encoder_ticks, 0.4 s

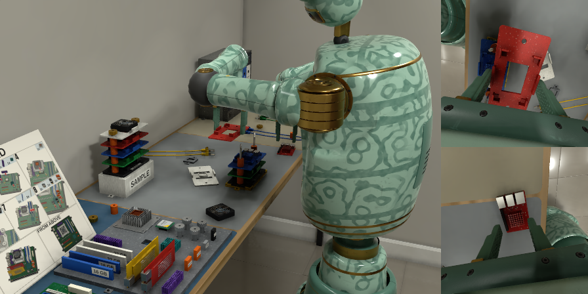R joints 76 93 -91 126 100 -82 -38, 324 -422 52, 0 1 -100, -99 -12 0, 46. L joints 97 -10 -87 78 129 -121 38, 420 -110 169, 0 8 -100, 100 -3 0, 75. Torso joints 292. Base. Camera -159 1404 698, 35 -87 -34, -93 -38 1
2912,3109,1014,3482,3190,1111,1615,46,3157,1935,1059,2935,3513,673,2475,75,292,0,0,2048

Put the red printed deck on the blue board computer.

2912,3109,1014,3482,3190,1112,1614,46,3159,1929,1055,2941,3513,678,2488,70,292,0,0,2048
